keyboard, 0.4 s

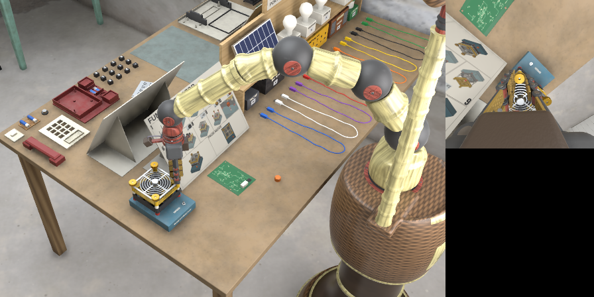R -158 1385 1274, 0 100 0, 12 0 -99, 22. Base. Camera 2323, 0 70 71, 100 0 0

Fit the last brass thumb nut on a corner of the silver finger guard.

> z10
